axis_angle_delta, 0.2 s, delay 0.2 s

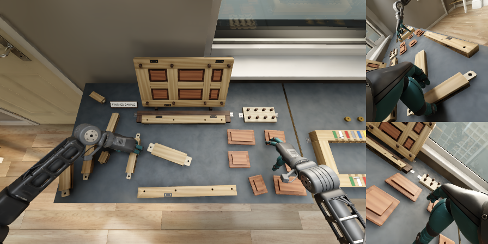R 331 -397 81, 0 1 -100, 100 0 0, 96, tips 15 -12 123, 23 106 124, 6 106 125, -10 40 66. L 358 241 50, 1 0 -100, 8 100 0, 48, tips 15 -16 124, 23 -78 125, 6 -79 125, -10 -40 66. Base. Head 0 69. Camera 216 0 786, 36 0 -93, 0 -100 0

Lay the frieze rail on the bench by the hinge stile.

right position: 0.0 0.0 0.0; thumb: 0.0 0.0 0.0; index: -0.1 0.0 0.0; middle: -0.1 0.0 0.0; ring: 0.0 0.0 0.1
left position: 0.1 -0.3 -0.8; rotation: -0.04 0.01 -1.00 2.1; gripper: 4.8; thumb: 0.0 0.0 0.0; index: 0.0 0.0 0.0; middle: 0.1 0.0 -0.1; ring: 0.0 0.0 0.0
base: 0.0 0.0 0.0
head: 0.1 0.0
